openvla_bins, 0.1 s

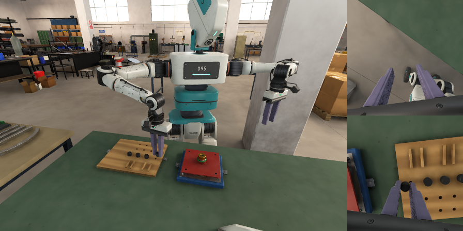R -74 177 781, 0 90 43, -90 -19 40, 21. L 504 27 882, 0 90 43, -85 22 -47, 54. Base. Camera 539, 1 -90 -43

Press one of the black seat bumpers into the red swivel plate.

144 125 118 128 128 128 32 128 128 128 128 128 128 107 128 128 128
